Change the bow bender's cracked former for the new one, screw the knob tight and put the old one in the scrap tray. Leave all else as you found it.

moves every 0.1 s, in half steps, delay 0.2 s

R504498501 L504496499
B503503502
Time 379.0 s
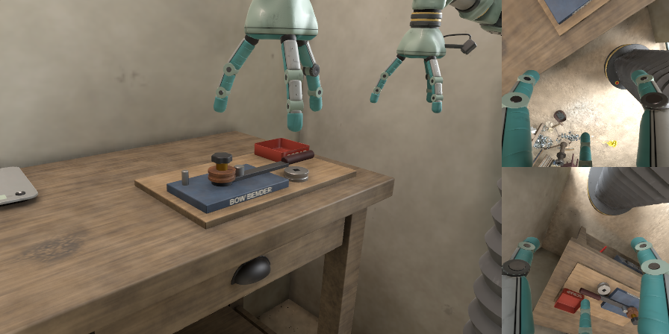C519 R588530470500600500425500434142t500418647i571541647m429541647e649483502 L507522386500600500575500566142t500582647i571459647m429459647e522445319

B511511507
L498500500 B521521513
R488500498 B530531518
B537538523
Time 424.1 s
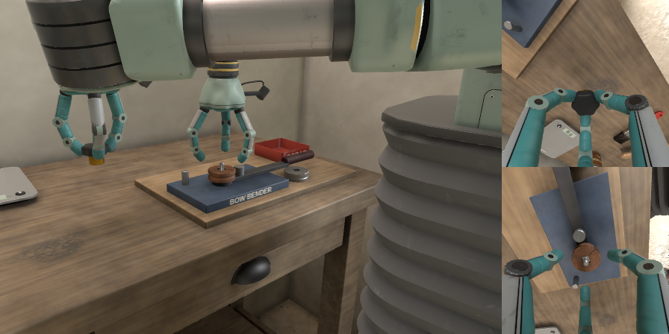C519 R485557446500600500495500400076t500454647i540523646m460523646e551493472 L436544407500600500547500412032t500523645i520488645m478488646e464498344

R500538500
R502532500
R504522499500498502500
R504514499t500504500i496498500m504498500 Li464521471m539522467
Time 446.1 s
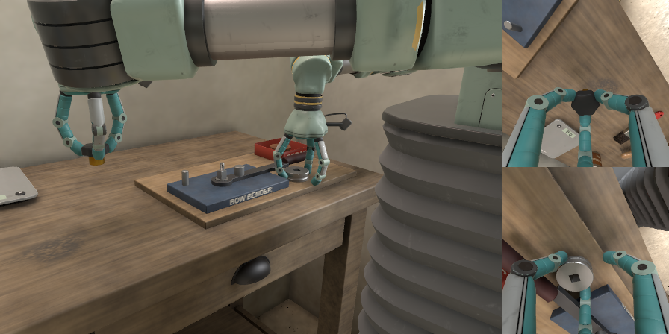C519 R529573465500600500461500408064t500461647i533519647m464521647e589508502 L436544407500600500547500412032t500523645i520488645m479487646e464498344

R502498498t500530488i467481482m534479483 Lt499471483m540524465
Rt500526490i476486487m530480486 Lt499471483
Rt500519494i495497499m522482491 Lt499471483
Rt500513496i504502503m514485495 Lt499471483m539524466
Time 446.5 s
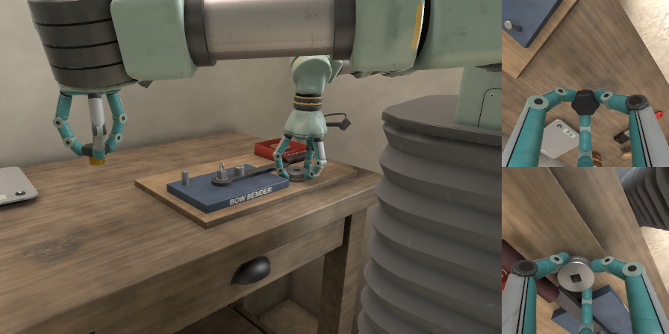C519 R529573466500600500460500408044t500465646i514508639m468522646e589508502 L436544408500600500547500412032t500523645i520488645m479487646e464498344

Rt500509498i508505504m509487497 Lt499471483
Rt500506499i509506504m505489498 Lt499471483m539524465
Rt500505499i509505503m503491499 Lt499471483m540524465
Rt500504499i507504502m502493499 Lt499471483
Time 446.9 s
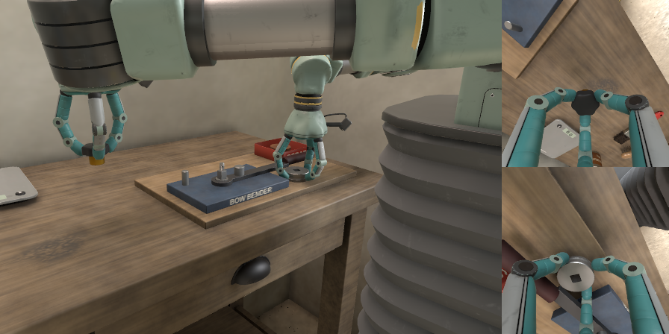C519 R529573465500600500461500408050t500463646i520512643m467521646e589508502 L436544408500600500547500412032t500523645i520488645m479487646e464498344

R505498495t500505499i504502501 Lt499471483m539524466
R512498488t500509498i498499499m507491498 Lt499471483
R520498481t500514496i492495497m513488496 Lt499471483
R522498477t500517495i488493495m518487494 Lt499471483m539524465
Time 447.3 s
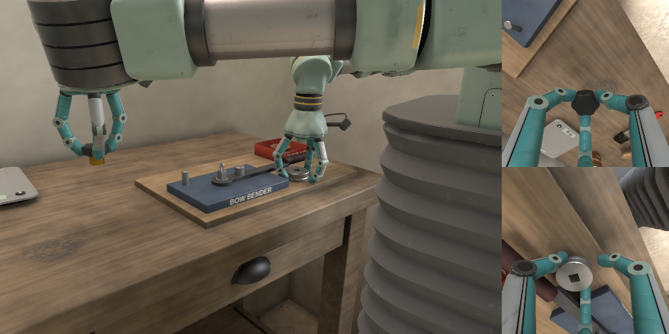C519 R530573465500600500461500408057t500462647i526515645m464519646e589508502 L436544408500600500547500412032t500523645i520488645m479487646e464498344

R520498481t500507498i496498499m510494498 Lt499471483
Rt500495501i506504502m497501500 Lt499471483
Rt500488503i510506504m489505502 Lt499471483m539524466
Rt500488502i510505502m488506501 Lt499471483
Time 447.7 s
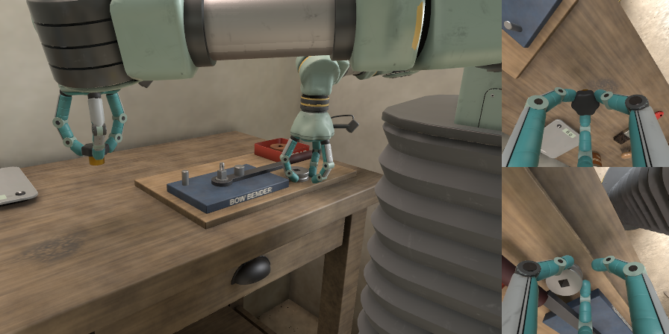C519 R533573461500600500461500408040t500470645i519511642m473515645e590509502 L436544407500600500547500412032t500523645i520488645m479488646e464498344

Rt500492501i511506502m491505501 Lt499471483
Ri511506501m497502500 Lt499471483
Ri509505501m500501500 Lt499471483
Rm502500500 Lt499471483
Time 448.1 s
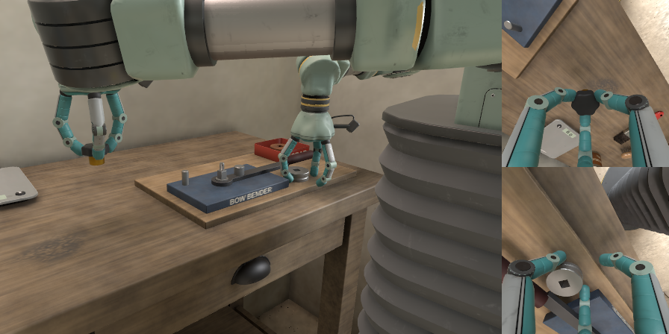C519 R533573462500600500461500408067t500457647i531518646m460522646e590509502 L436544408500600500547500412032t500523645i520488645m479488646e464498344

Ri503502501 Lt499471483
Lt499471483
Lt499471483
Lt499471483i465518475
Lt499471483
Lt499471483
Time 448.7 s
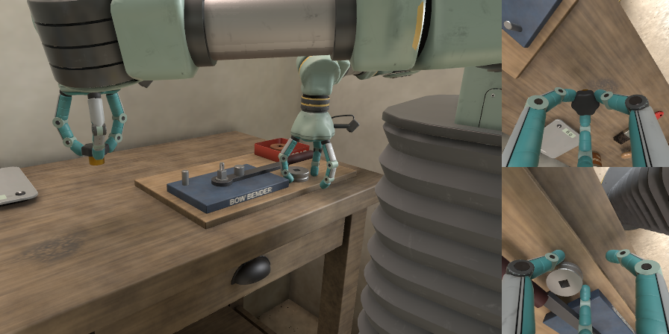C519 R533573461500600500461500408071t500457647i537522647m462522646e590509502 L436544407500600500547500412032t500523645i520488645m479487646e464498344

Lt499471483
R502496500t500499500i501501500m499501501 Lt499471483
R499496504500498500500 Lt499471483
R494496511500496500500 Lt499471483
R487498518500492500500 Lt499471483
R484498524500490500500 Lt499471483
R486498520500490500500 Lt499471483
R491498515500492502500t500505500i496498500m504498500 Lt499471483
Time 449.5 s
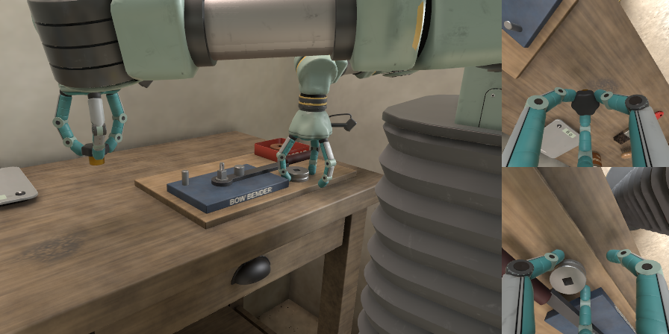C519 R531573464500600500464500407073t500456647i538522647m461522647e589508502 L436544407500600500547500412032t500523645i520488645m479487646e464498344

R494498509t500511500i490494500m510494500 Lt499471483
R497498508t500510498i488493498m512493497 Lt499471483
Rt500503500i498499500m503498500 Lt499471483
Rt500504499i497498500m505496499 Lt499471483
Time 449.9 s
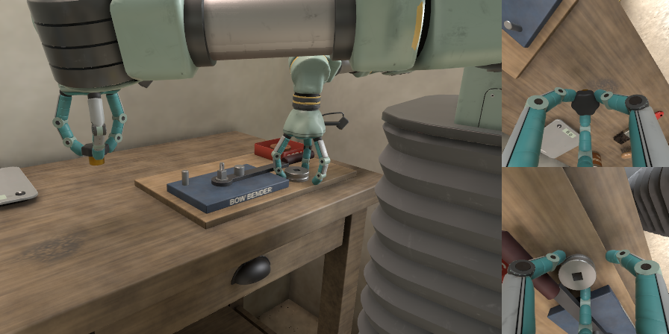C519 R528573467500600500468500405062t500462647i533519647m466520647e589508502 L436544408500600500547500412032t500523645i520488645m479487646e464498344

Rt500518495i482490493m521486492 Lt499471483
Rt500531487i466480481m536477480 Lt499471483
Rt500538481i462478473m543473471 Lt499471483
Rt500537482i469482479m542472472 Lt499471483
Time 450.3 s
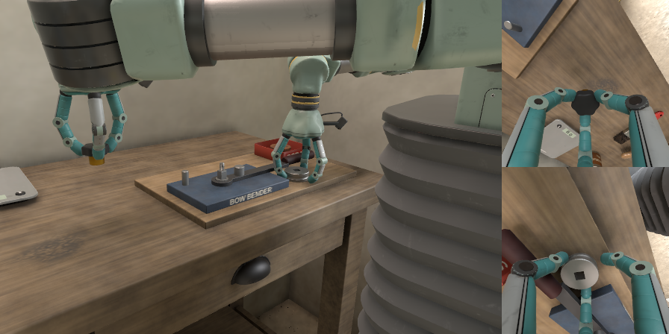C519 R528573467500600500468500405050t500464647i522513644m469521647e589508502 L436544408500600500547500412032t500523645i520488645m479487646e464498344

Lt499471483
Ri471482480m541471472 Lt499471483
Lt499471483
Lt499471483
Lt499471483
R507492493m541470472 Lt499471483
R510486488 Lt499471483
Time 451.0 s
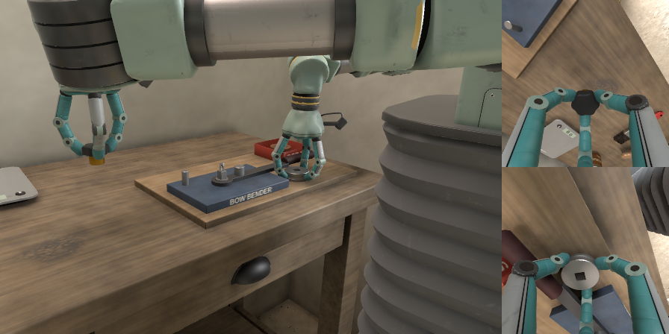C519 R528574467500600500468500405048t500465646i520512643m469521646e589508502 L436544408500600500547500412032t500523645i520488645m479487646e464498344

R513464486 Lt499471483
R510440488 Lt499471483
R502416490i473483482m542470470 Lt499471483
R492408490502496502500i474483482m543471471 Lt499471483
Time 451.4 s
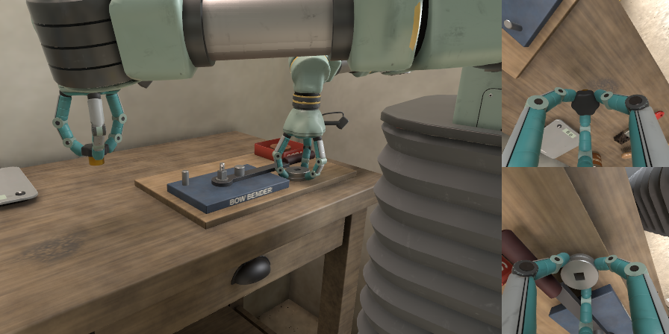C519 R529572466501600499468499405047t500465646i518511641m468520647e589506503 L436544408500600499547500412032t500523645i520488645m479487646e464498344

R476426484502492500500 Lt499471483
R455444478500488500500i474485481m541469471 Lt499471483
R432464470500484500500m539467472 Lt499471483
R416478459500480500500 Lt499471483
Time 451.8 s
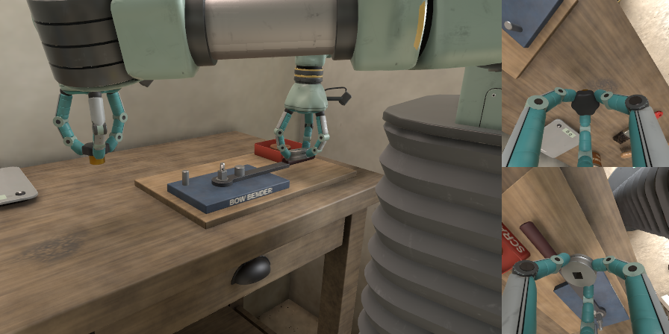C519 R526557463500600500471500404045t500465646i517510642m471524647e584496501 L436544407500600500547500412032t500523645i520488645m479487646e465498344

R403488451502478500500 Lt499471483
R398492446502478502500i473486480m538466472 Lt499471483
R398494446502480502500 Lt499471483
R405496449500480502500 Lt499471483
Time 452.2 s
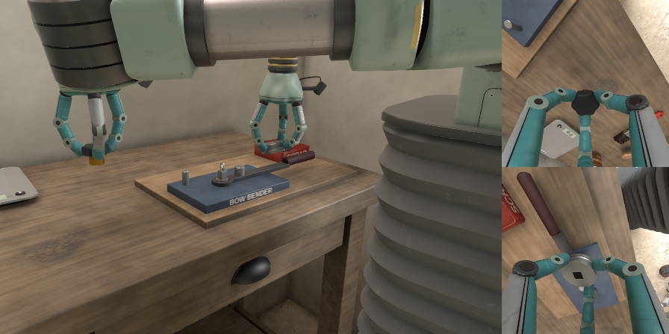C519 R509553456501600500484500401045t500465646i517510642m471524647e567493490 L436544408500600499547500412032t500523645i520488645m479487646e464498344

R420498460500480502500i473486480m538465471 Lt499471483
R438500469500482502500 Lt499471483
R461504481502486502500 Lt499471483
R480506488502490502500 Lt499471483
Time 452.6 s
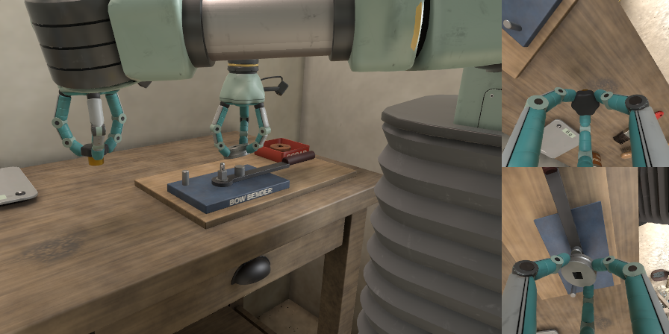C519 R491554447501600500498500400045t500465646i516510642m470523647e554492477 L436544407500600500547500412032t500523645i520488645m479487646e464498344

R493504495m538464471 Lt499471483
Lt499471483
Lt499471483
Lt499471483
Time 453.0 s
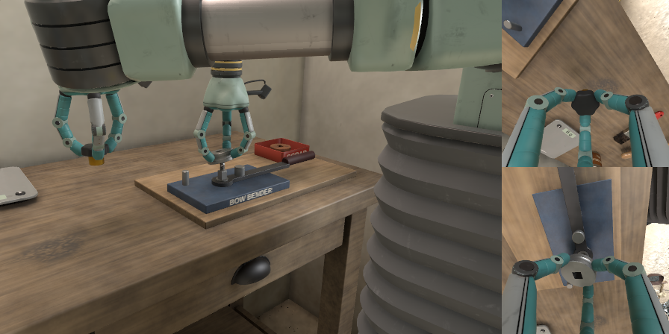C519 R487555445500600500503500400045t500465646i516510641m470523647e551492473 L436544407500600500547500412032t500523645i520488645m479487646e464498344

Rt500536483i473487481m537464471 Lt499471483
R506494501501502504500 Lt499471483
R508494499502504511500 Lt499471483
R511496498506504515500 Lt499471483
R511498496508506522500 Lt499471483
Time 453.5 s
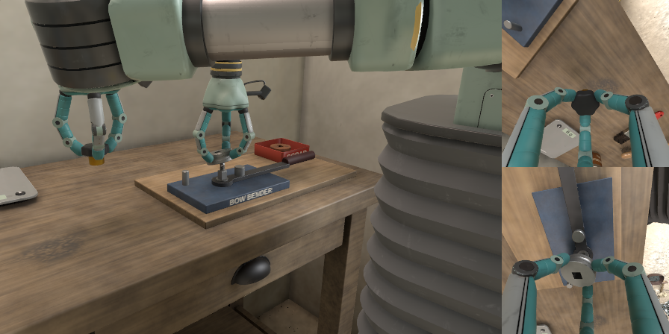C519 R487555445499600501503501400045t500465646i515510641m469522647e552493475 L436544407500600500547500412032t500523645i520488645m479487646e464498344

R511498496510506524500 Lt499471483
R511496494512508526500i475487482m538463471 Lt499471483
R511496496510506524500 Lt499471483
R511496496508506522500 Lt499471483
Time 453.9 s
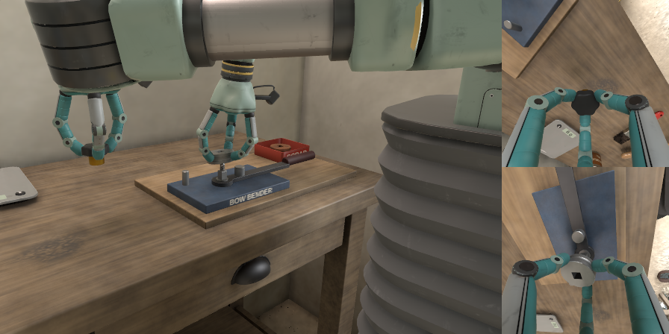C519 R488556444485599507498506400045t500465646i515510641m469522647e556495479 L436544407500600500547500412032t500523645i520488645m479487646e464498344

R509496497506504515500 Lt499471483
Lt499471483
Lt499471483
Lt499471483
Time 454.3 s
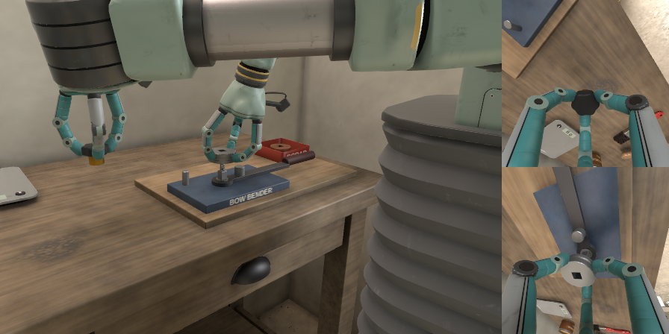C519 R488556444473596512494511401045t500465646i515510641m468522647e558496482 L436544407500600500547500412032t500523645i520488645m479487646e464498344

Lt499471483
R504496499 Lt499471483
R504498499502500498500 Lt499471483
R503502496505502497500i475488483m538463471 Lt499471483
R502504498 Lt499471483
R502506498 Lt499471483
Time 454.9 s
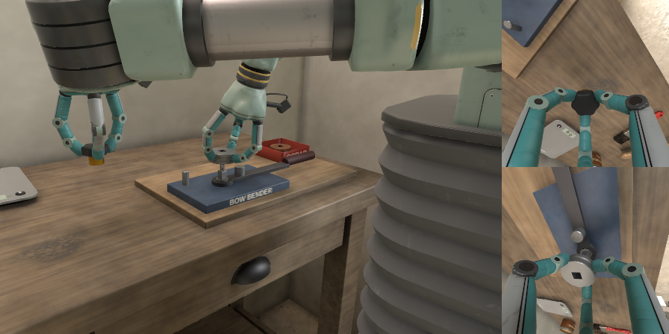C519 R488556444474596513494512401045t500465646i515510641m468522647e557496481 L436544407500600500547500412032t500523645i520488645m479487646e464498344

R504506501 Lt499471483
R504508499 Lt499471483
R504508501 Lt499471483
R504508499 Lt499471483
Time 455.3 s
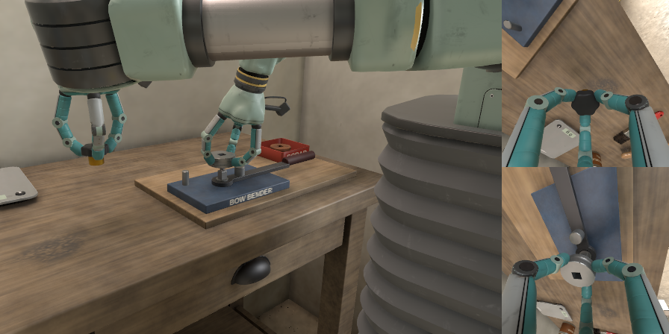C519 R488558443475596514493513401045t500465646i515510641m468521647e557497480 L436544407500600500547500412032t500523645i520488645m479487646e464498344

R504506501 Lt499471483
R504508499i476488483m538462470 Lt499471483
R502508500 Lt499471483
R504508499 Lt499471483
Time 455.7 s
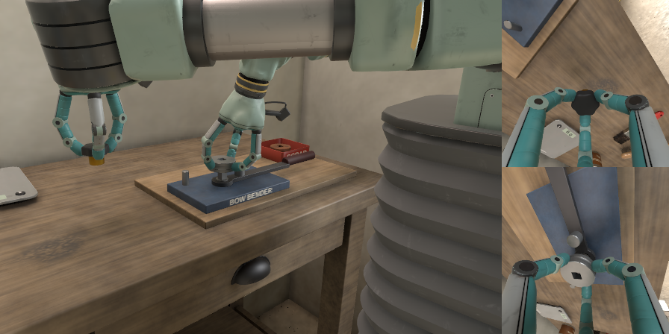C519 R488561443475596514493513401045t500465646i515510641m468521647e557498480 L436544407500600500547500412032t500523645i520488645m479487646e464498344

R504508499 Lt499471483
R504512501i477489484 Lt499471483
R502496500 Lt499471483
Lt499471483
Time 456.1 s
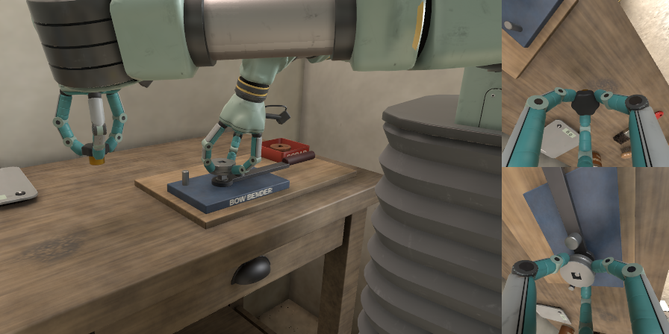C519 R489562443475596515493513401045t500465646i514510641m467520647e557499480 L436544407500600500547500412032t500523645i520488645m479487646e464498344

Ri479488485 Lt499471483
Lt499471483
Lt499471483
Lt499471483
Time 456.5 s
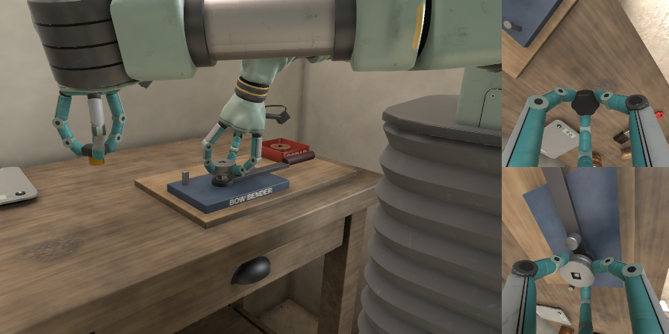C519 R489562443475596514493513401045t500465646i514510641m467520647e557499480 L436544408500600500547500412032t500523645i520488645m479487646e465498344

Lt499471483
R502496500500496500500 Lt499471483
R502496500502494500500 Lt499471483
R502496500502492500500 Lt499471483
R504496501502492500500 Lt499471483
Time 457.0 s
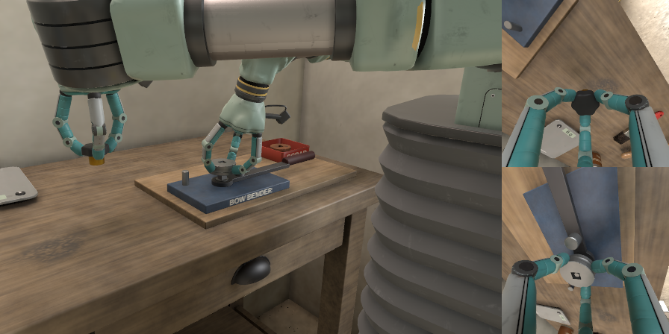C519 R489562443475596514495513401045t500465646i514510641m467520647e557499480 L436544407500600500547500412032t500523645i520488645m479487646e464498344

R504500501500494500500i480488486m539464470 Lt499471483
R502504500 Lt499471483
R502508500 Lt499471483
R502512500 Lt499471483
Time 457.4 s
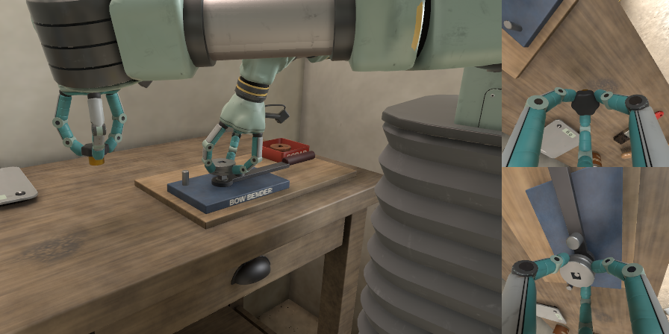C519 R489562443475596514499514401045t500464646i514510641m467520647e557499480 L436544407500600500547500412032t500523645i520488645m479487646e464498344

R502494500 Lt499471483
R502494500 Lt498471483
Lt498471483
Lt498471483
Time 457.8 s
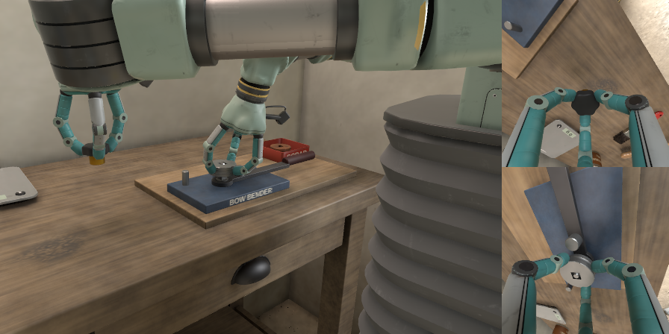C519 R489562443475596514499514401045t500464646i514510641m467520647e557499480 L436544407500600500547500412032t500523645i520488645m479487646e465498344

Lt498471483
Ri481488487 Lt498471483
Lt498471483
R504494501500498502500 Lt498471483
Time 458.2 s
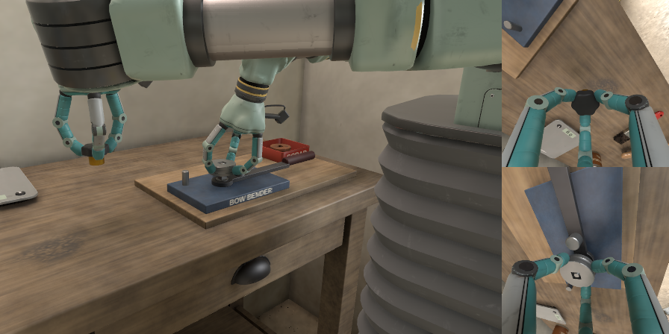C519 R489562443475596514499514401045t500464646i514510641m467520647e557499480 L436544407500600500547500412032t500523645i520488645m479487646e464498344

R504494501500496500500 Lt498471483
R506494499500494500500 Lt498471483m539524465
R506496499 Lt498471483
R506502499 Lt498471484
R504504501 Lt498471484m539524466
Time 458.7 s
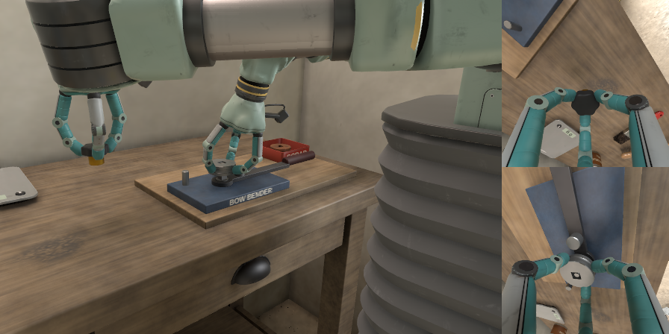C519 R489562443475596513501514401045t500464646i514510641m467520647e558499481 L436544407500600500547500412032t500523645i520488645m479487646e464498344

R504506501 Lt498471484
R504506499 Lt498471483
R504506499i482488488 Lt498471483m539524465
R504506499 Lt498471483
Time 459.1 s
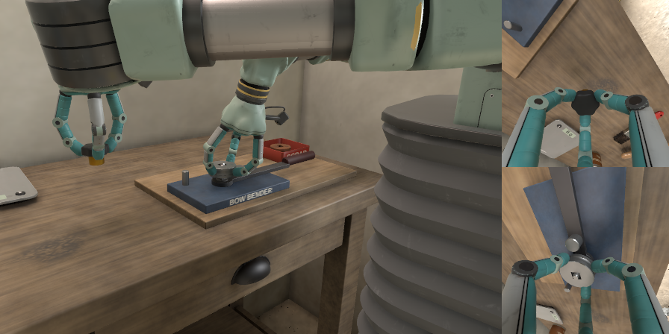C519 R489564443475596513502513401045t500464646i514510641m467520647e558500481 L436544407500600500547500412032t500523645i520488645m479488646e464498344

R504504501 Lt498471484
R504502499 Lt498471484m539524466
Lt498471484
Lt498471483
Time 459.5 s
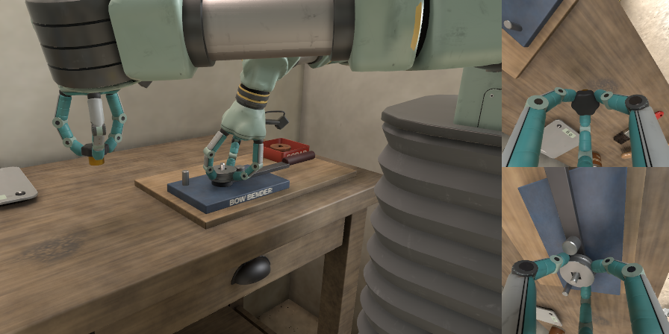C519 R489566443475596513502514401045t500465646i514510641m467520647e558501480 L436544407500600500547500412032t500523645i520488645m479488646e464498344

Lt498471483m539524465
Ri483488488 Lt498471483
R502500500t499529489i487491492m536472479 Lt498471484
Rt500510498i495497498m512489497 Lt498471484
Rt500499500i500501500m499500500 Lt498471484
Rt500498500i501501500m498500500 Lt498471484
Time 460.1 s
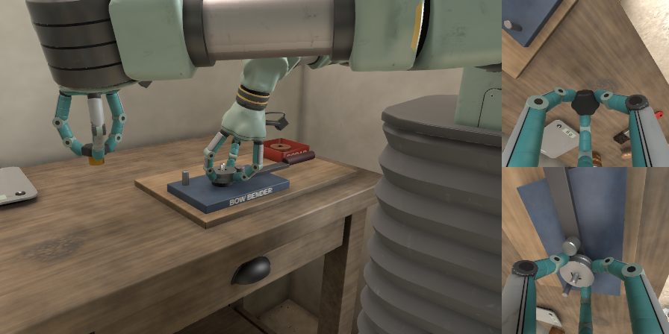C519 R489566443475596513502514401045t500464646i514510641m467521647e558501480 L436544407500600500547500412032t500523645i520488645m479488646e464498344

R504500501t500497500i503502500m497501500 Lt498471484
Rt500497500i504502501m497501500 Lt498471484
Rt500491500i519510504m492503500 Lt498471484
Rt500492500i519510504m493502499 Lt498471484
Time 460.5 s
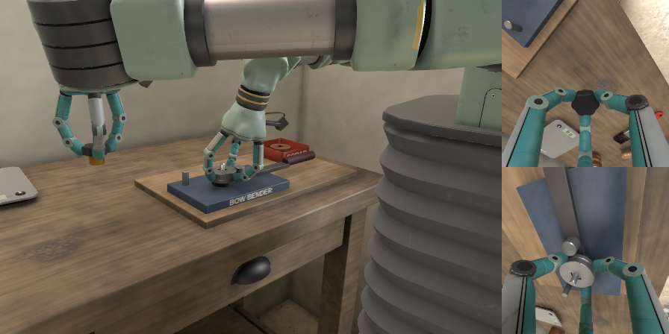C519 R489566443475596513502514401052t500461646i516511641m464523647e558502480 L436544407500600500547500412032t500523645i520488645m479488646e465498344

Rt500497500i517509503m497500499 Lt498471484
Ri509505501m501498499 Lt498471484i465518476
R502494500i505502501m503498500 Lt498471484
R502488500498500498500i503501501m502499500 Lt498471484
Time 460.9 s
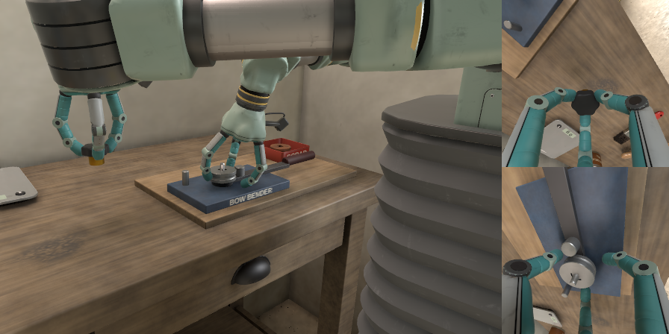C519 R489566443475596513502514401074t500454646i535521646m459524647e558502480 L436544407500600500547500412032t500523645i520488645m479488646e465498344

R502478498497500495500 Lt498471483
R502462498497500493500 Lt498471483
R504446503497500493500 L506496501t498471483
R508438510497500493500 L511496506t498471483
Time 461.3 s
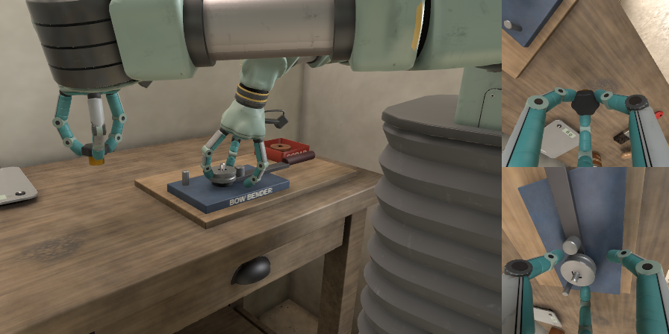C519 R489564443477597512502512401074t500455646i538523647m461523647e557499480 L436544407500600500547500412032t500523645i520488645m479488646e464498344

R515436521495500493500 L522496514t498471483
R526444537495500491500 L542496529t498471483
R537454557495500491500 L561498545t498471483
R550466576495500493500 L579498560t498471483
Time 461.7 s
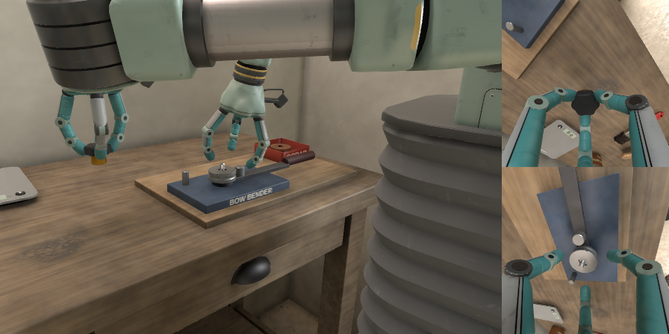C519 R490553446481598509502510401074t500455646i539523647m461523647e559491483 L438544409500600500547500412032t500523645i520488645m479488646e465498346

R557476591495500493500 L592498569t498471483
R562484598497500493500 L599498574t498471483
R566488601497500491500 L601498574t498471483
R566490601497500491500 L599498574t498471483
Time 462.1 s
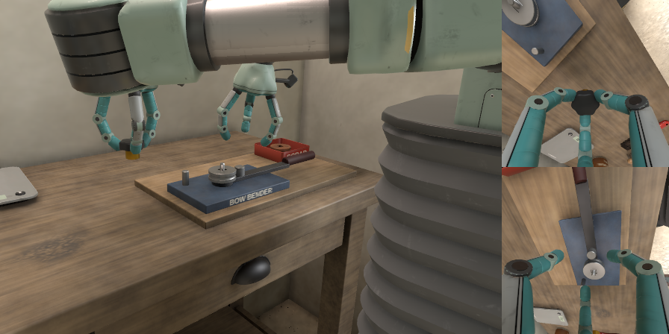C519 R499547460486599506503507400074t500455646i539523647m461523647e571487493 L453544421500600500547500412032t500523645i520488645m479488646e466501355

R564488600495500491500 L599500574t498471484
R563490596495500493500 L595506571t498471484
R558490589497500493500 L588512566t498471483
R550492576497500491500 L572522553t498471483
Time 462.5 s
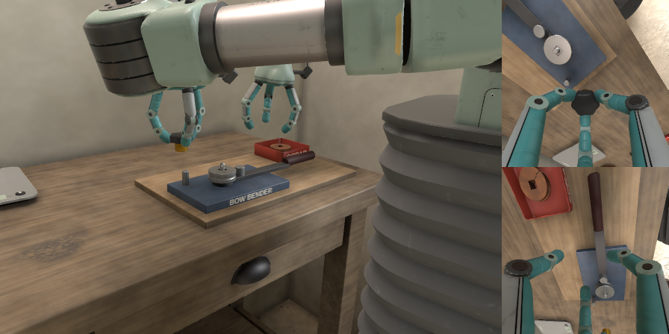C519 R511545480492600504503504400074t500455646i539523647m461523647e585485502 L471545435500600500547500412032t500523645i520488645m479488646e470503369

R538492559497500491500 L552530537t498471483
R526494539497500491500 L529530519t498471484
R516494523497500493500 L513522506t498471484
L504512499t498471484
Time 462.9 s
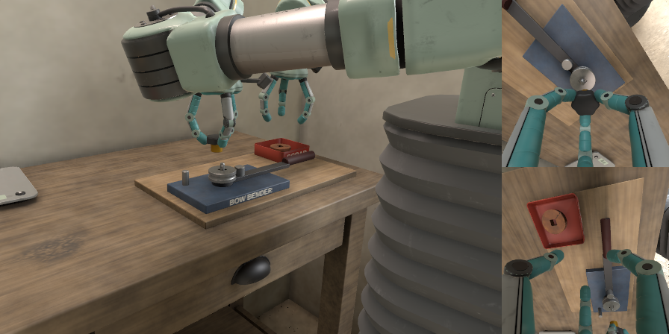C519 R521545494496600501504501400074t500455646i539523647m461523647e593483505 L484550445499600499547500412032t500523645i520488645m479488646e475507378

R504496501 L501502496t498471483
Lt498471483
Lt498471484
Lt498471484
